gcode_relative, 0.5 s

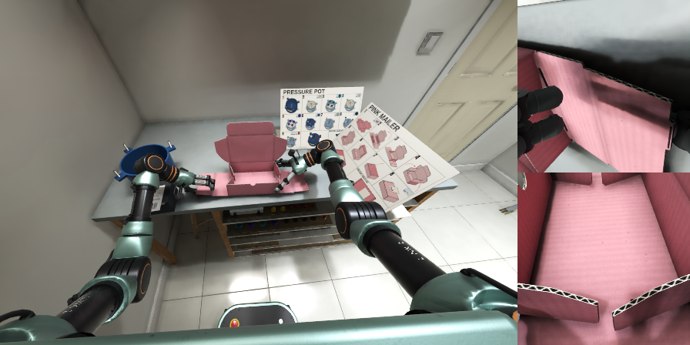R 624 -101 841, -5 84 -54, 99 -2 -11, 126, tips 0 -81 142, 12 78 144, -12 77 145. L 575 192 833, 16 -58 -80, 13 82 -56, 57, tips 0 38 136, 12 -36 137, -12 -37 137. Base. Head -3 48. Camera 132 -4 1421, 67 -3 -75, -5 -100 0

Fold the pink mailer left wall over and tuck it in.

T1 G91 G1 X7.0 Y0.2 Z-6.7 A-0.2 B-5.3 C0.0 S126.1
T2 G91 G1 X32.3 Y-21.4 Z41.4 A4.1 B0.1 C0.9 S30.0
T2 M100 (thumb) 0.0 -16.4 -7.1
T2 M100 (index) 0.0 12.8 -3.5
T2 M100 (middle) 0.0 12.8 -3.5
